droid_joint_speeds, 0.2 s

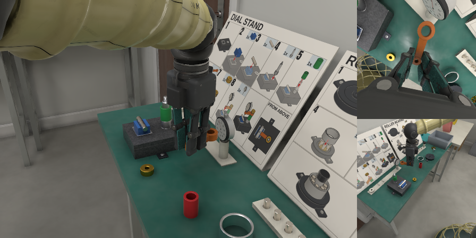R joints 127 43 50 105 -67 -72 31, 730 -226 98, 0 0 -100, 32 -95 0, 19. Torso joints 487. Camera 450 -730 460, 39 79 -48, 89 -45 -1

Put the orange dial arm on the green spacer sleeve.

[0.16, -0.32, 0.13, 0.05, 0.24, -0.03, 0.76, 0.92, -0.004]
